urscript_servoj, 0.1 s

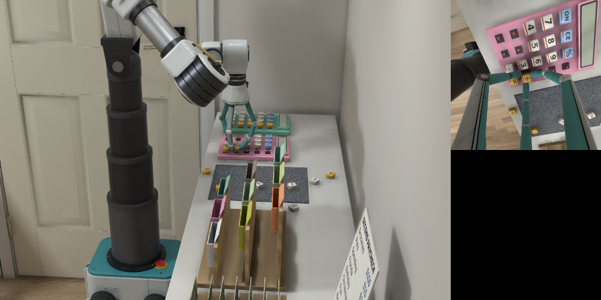R joints 49 31 -97 124 44 -88 141, 333 -15 36, 0 0 -100, 71 -71 0, 22, tips 0 -18 200, 15 9 199, -15 9 199. Torso joints 488. Base. Camera 465 -1842 853, -8 91 -41, 100 9 0
servoj([0.8466, 0.5468, -1.6871, 2.1610, 0.7767, -1.5299, 2.4548])
rq_move(223)
set_thumb([0.000, -0.018, 0.200])
set_index([0.015, 0.009, 0.199])
set_middle([-0.015, 0.009, 0.199])
set_torso([0.488])
set_base([0.000, 0.000, 0.0000])

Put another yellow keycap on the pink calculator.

servoj([0.8465, 0.5470, -1.6876, 2.1604, 0.7756, -1.5294, 2.4548])
rq_move(245)
set_thumb([0.000, -0.016, 0.199])
set_index([0.012, 0.007, 0.198])
set_middle([-0.013, 0.007, 0.199])
